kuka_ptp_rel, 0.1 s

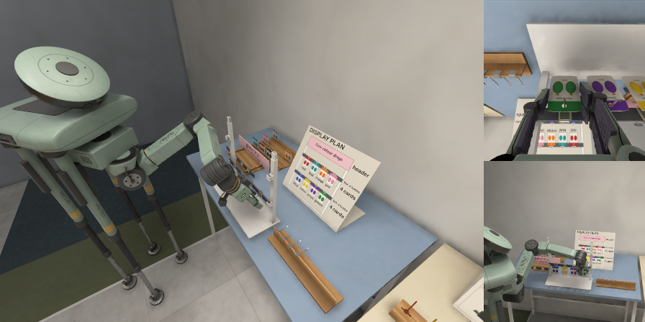R joints -51 114 84 106 97 98 76, 773 55 121, 35 42 -84, -77 64 0, 51. Torso joints 600. Base. Camera 975 -492 747, -32 73 -60, 93 36 -7

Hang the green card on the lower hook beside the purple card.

PTP_REL {A1 -0.15, A2 -0.08, A3 -0.12, A4 0.09, A5 0.00, A6 -0.13, A7 -0.07}
GRIP(45.2)
